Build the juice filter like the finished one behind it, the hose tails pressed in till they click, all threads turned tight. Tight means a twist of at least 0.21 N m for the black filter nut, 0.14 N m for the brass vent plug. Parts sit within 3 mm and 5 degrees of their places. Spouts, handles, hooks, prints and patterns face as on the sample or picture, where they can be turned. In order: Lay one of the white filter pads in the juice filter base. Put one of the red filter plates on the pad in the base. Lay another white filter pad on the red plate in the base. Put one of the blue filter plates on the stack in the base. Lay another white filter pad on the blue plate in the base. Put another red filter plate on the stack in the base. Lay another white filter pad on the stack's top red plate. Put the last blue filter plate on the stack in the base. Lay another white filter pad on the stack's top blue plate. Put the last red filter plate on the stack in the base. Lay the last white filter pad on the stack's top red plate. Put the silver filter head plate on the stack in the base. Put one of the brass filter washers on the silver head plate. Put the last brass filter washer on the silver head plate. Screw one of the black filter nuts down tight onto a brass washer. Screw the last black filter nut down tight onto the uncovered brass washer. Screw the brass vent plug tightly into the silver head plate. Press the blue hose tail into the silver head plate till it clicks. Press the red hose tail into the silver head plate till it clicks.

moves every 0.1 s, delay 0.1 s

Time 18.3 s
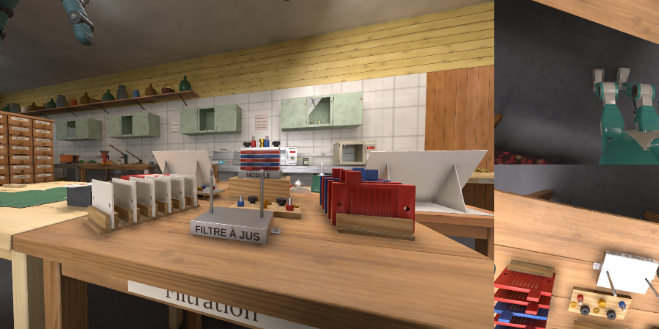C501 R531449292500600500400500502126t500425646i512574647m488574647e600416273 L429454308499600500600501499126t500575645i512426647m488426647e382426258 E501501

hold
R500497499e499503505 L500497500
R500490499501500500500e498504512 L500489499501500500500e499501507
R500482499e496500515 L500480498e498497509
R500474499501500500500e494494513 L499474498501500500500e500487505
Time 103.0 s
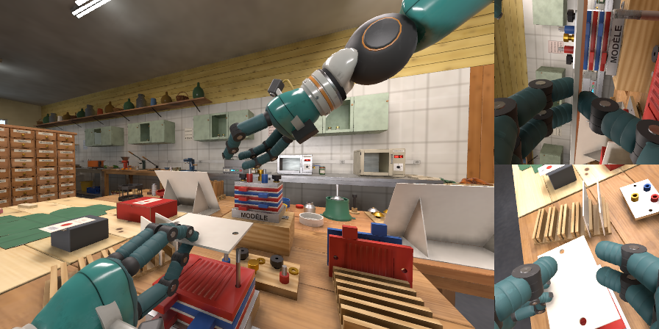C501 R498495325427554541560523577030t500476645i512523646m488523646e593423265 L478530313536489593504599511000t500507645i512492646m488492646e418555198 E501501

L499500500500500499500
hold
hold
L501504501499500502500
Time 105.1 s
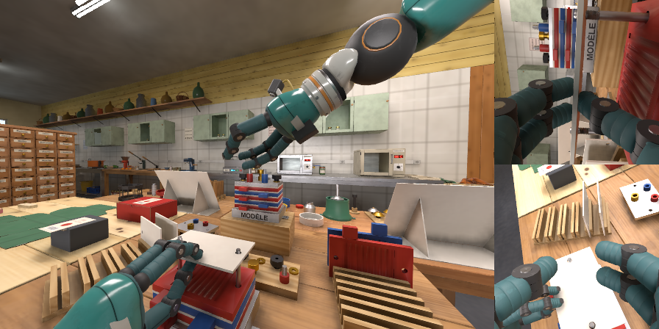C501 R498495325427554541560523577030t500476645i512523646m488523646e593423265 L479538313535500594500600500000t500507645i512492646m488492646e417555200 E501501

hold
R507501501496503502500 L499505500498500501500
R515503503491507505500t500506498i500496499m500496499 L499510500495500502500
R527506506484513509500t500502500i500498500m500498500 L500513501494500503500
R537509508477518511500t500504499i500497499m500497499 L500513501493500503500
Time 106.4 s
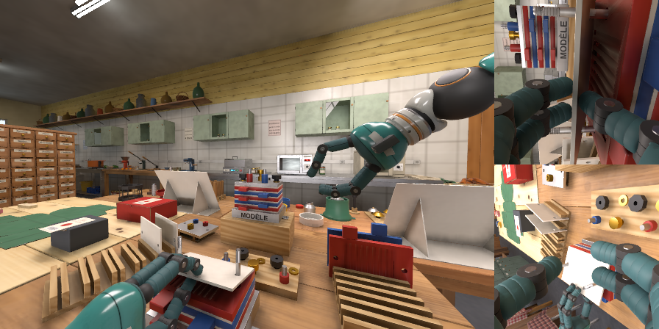C501 R541508335429560538554580474023t500479645i512519647m488520646e623447254 L478545314534514593495599488004t500511645i512489646m488489647e411553204 E501501

R547520511470521515500 L496504490
R547521511470521515500 L496504488i500498500m500498500
R547522511470521516500 L495502486t500501500
R545523510470520516500 L494500484t500501500i500499500m500499500
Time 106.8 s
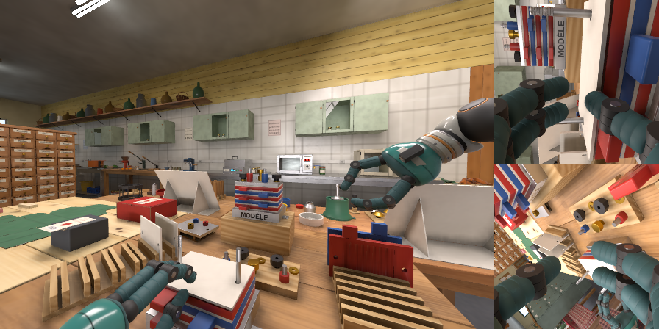C501 R559515339427560534525569432024t500479645i512520647m488520647e626452253 L477546310534514593494599488012t500515645i512486647m488486647e410553199 E501501

R545524508470520516500 L494499484
R543524507471520515500 L495499486
R541524506473520514500e495518512 L497499491
R537522505475518513500e493518512
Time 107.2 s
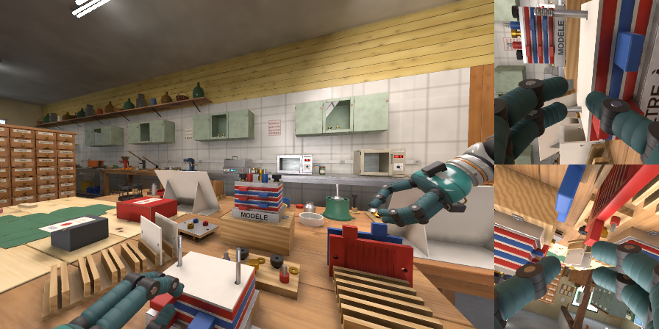C501 R581526343423556530484528405024t500479645i512520647m488520647e625460257 L474546302534514593494599487013t500516645i512485647m488485647e409551192 E501501

R527516504481514510500
R518512502488509507500
R509505501494505504500
R503502500
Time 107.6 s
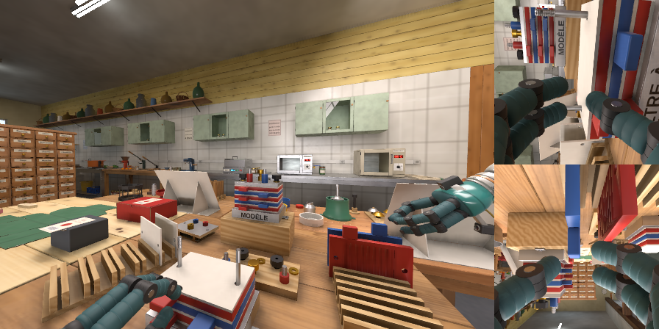C501 R591533345421553530465501406024t500479645i512520647m488520647e623468261 L474546302534514593494599488013t500516645i512485647m488485647e409551190 E501501

hold
hold
hold
R495503502i500499500 L501498500496502498500t500504500i500496500m500496500
R490506505t500504499i500497499m500497499 L502495501492505496500t500508500i500492500m500492500
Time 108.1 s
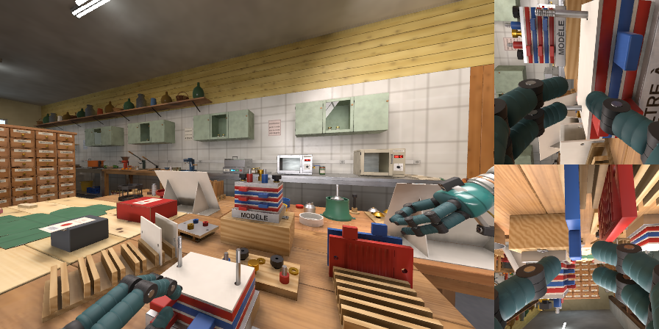C501 R591533345421553531464500407024t500479645i512520647m488520647e623468261 L474546302534514593494599488013t500516645i512485647m488485647e409551190 E501501

R485510507t500499500i500499500m500499500 L504491503487508494500
R483511507500500499500t500504499i500497499m500497499 L506488503482510491500
R485510506t500499500i500501500m500500501 L507485504477510490500
R488507505t500503500i500497500m500497500 L507482504475510489500
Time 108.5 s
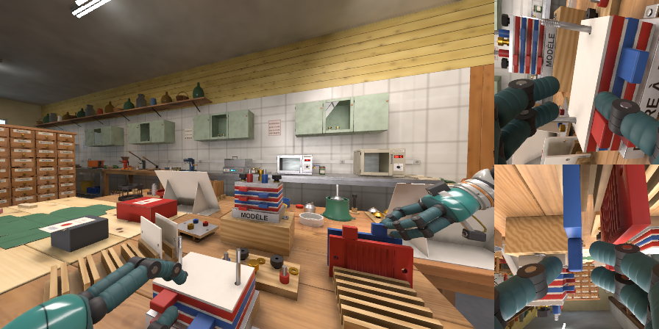C501 R586537347421553531464500407021t500480645i512518646m488519646e621470263 L476542303545526585502595470028t500523645i512478647m488478647e396545204 E501501

R493504504t500503501i500496501m500496501 L507479504474510489500
Rm500495500 L507477505473509490500
R500500500t500504500i500495500m500495500 L507473507472508491500
R500501499500499500500t500505500i500494500m500494500 L506469508472507491500e489458552
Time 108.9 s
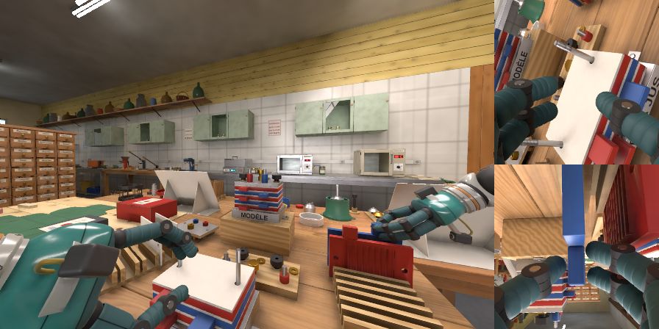C501 R582539349421553531464500407015t500483645i512515647m488516647e620471265 L479535304560543568509580441029t500524645i512477647m488477647e385532229 E501501

Rt500505500i500494500m500495500 L504464510472506493500e495457550
R500499500t500501500i500499500m500499500 L503458513472506496500e504459551
R501493500t500514493i500489494m500490495 L500451516474506500500
R500486500t500527484i500478488m500479489 L497448518478506504500
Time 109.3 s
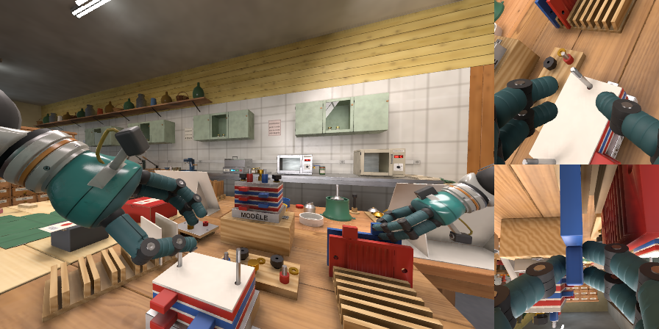C501 R582538348421553530465500406009t500485646i512512648m488512647e620471265 L482519309571559537509544411029t500524645i512477647m488477647e383514251 E501501

R500477500t500535476i500471483m500472484 L493447519484505508500
R500470500t500534477 L490450520489505511500
R500462500e502476493 L488453521494504513500
R500456500t500533478m500472484e502474492 L487458520498504513500
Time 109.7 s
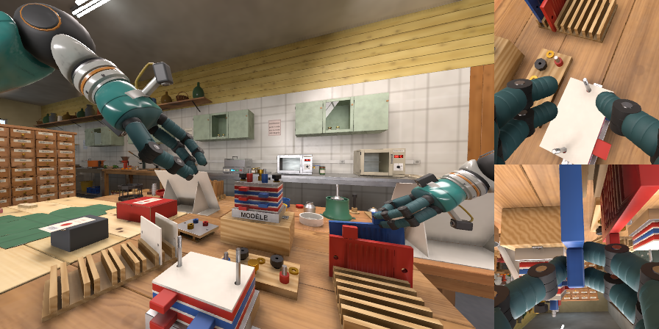C501 R582532348421554530465500406005t500488644i512510646m488510646e621466263 L479500316568572516500522402029t500524645i512477647m488477647e390494270 E501501

R499453500500500501500e502475491 L489469516500503510500
R499452499e502477491 L492480511501502507500
R499455499e501480492 L496492505501501504500
R500457500e499481493 L499495502
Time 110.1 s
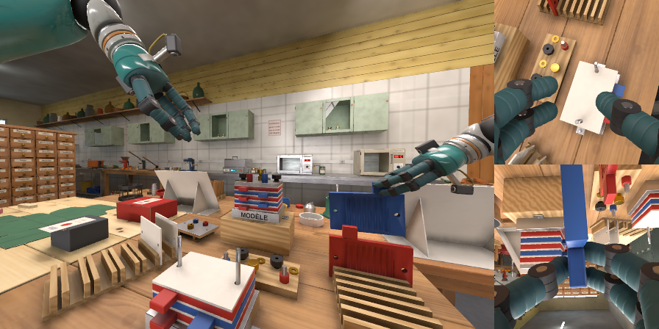C501 R582511348421554530464500407005t500488644i512511646m488511646e622455260 L474484324555583509491517402029t500524645i512477647m488477647e397479278 E501501

R500471500
R500481500
R500490500
hold
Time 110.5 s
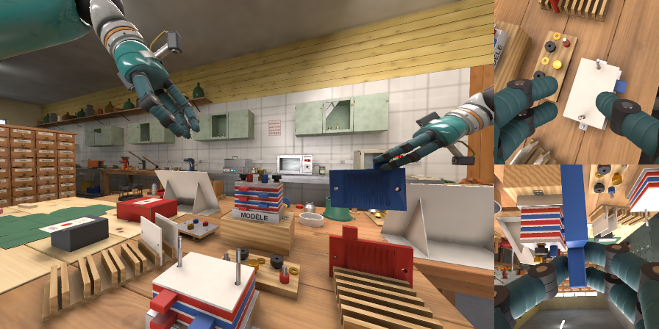C501 R582497348421554530465500407005t500488644i512511646m488511646e621450257 L474483324554583510490518402029t500524645i512477647m488477647e398478278 E501501

hold
hold
B499502497
B497509487
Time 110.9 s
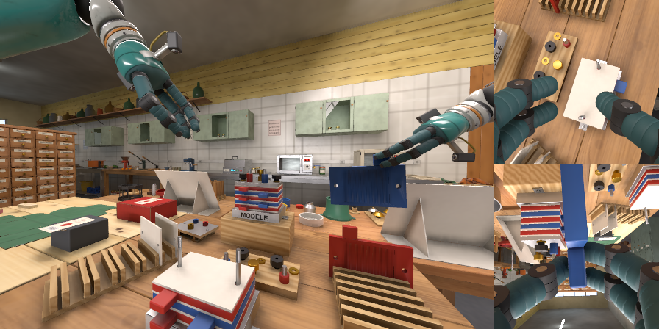C501 R582496348421554530465500406005t500488644i512511646m488511646e621449257 L474483324554583510490518402029t500524645i512477647m488477647e398478278 E501501

B494517473
B491524462
B490528457
L499500499 B490528458
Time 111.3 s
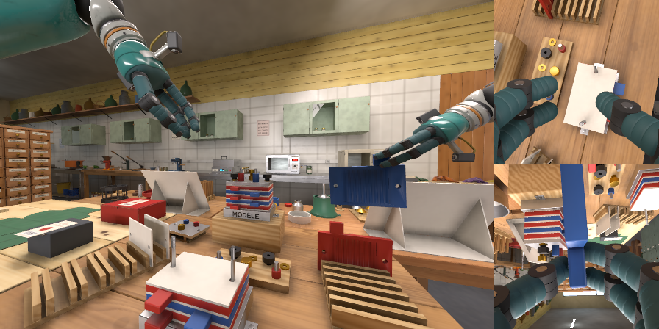C501 R582496348421553530465500406005t500488644i512511646m488511646e622449260 L474483324554583510490518402029t500524645i512477647m488477647e398478277 E501501

B492524464
R500501501 B495516475
hold
hold
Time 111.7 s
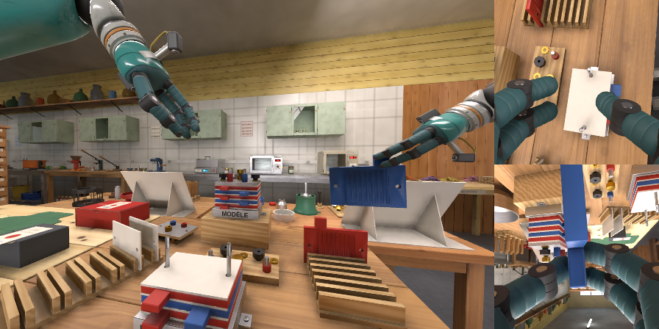C501 R582496348421554530465500406005t500488644i512511646m488511646e622449258 L474484324554583510491518402029t500524645i512477647m488477647e398478278 E501501

hold
hold
hold
hold
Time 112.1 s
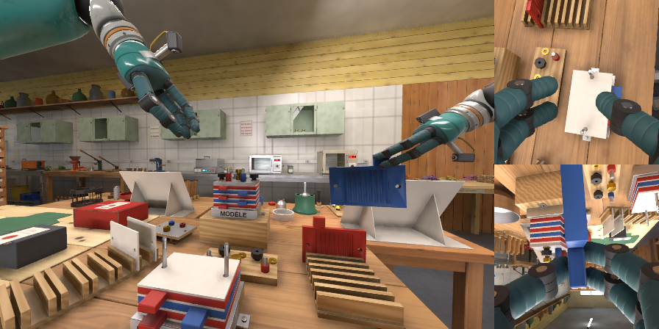C501 R582496348421553530465500406005t500488644i512511646m488511646e621449257 L474484324554583510490518402029t500524645i512477647m488477647e397478278 E501501

Rt500532479m500471483
hold
hold
hold
R492501497504497499500
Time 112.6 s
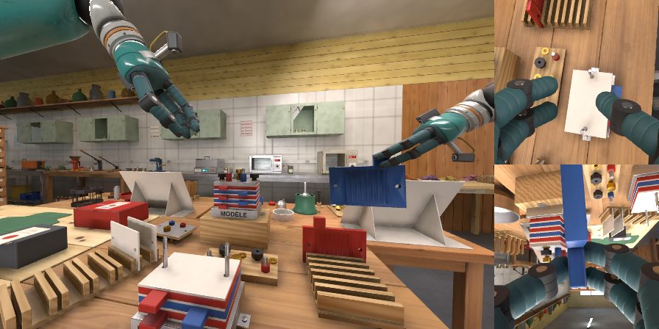C501 R582496348421554530465500406005t500488644i512511646m488511646e621449257 L474484324554583510491518402029t500524645i512477647m488477647e397478278 E501501

R483503494509493497500
R471506489515489494500
R460508486520486492500
R452510484522487490500
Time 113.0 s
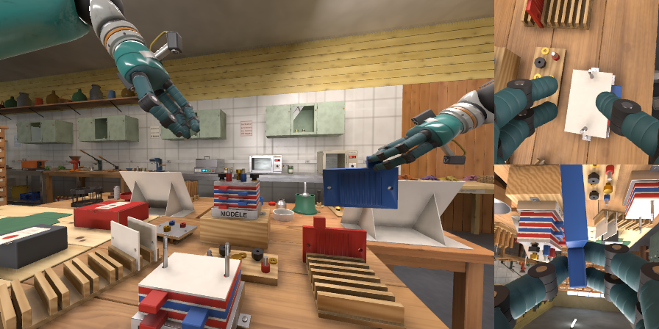C501 R575498346421553529474513404005t500488644i512511646m488511646e623449255 L474484324554583510491518402029t500524645i512477647m488477647e397478278 E501501

R449511483522489489500
R449511483522492490500e502494494
R448512483522494491500e500495497
R448514484521497492500e498498502
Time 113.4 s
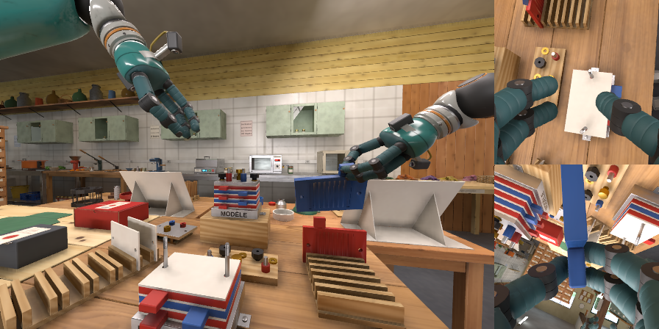C501 R554502339424555534494546411005t500488644i512511646m488510646e624447252 L474483324554583510490518402029t500524645i512477647m488477647e398478278 E501501

R449513484521499494500e494500508
R449516483520500495500
R449514483520501496500
R450517482520502498500
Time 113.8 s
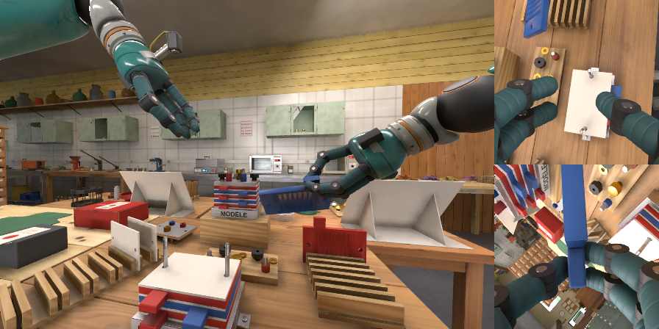C501 R532509332428550548503571430005t500488644i512511646m488510646e622446255 L474483324554583510490518402029t500524645i512477647m488477647e397478278 E501501

R451517482520502499500
R451518481521502500500e470525538
R452518481521501501500e464533539
R453520478522501503500e461546538
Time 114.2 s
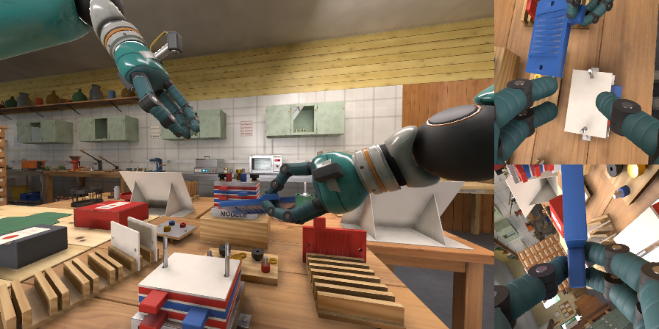C501 R510516324430535562503589454005t500488644i512511646m488510646e612454269 L474484324554583510490518402029t500524645i512477647m488477647e398478278 E501501

R455519477523500504500e458554532
R458521476523499503500
R464518477521499503500
R474515481513498501500
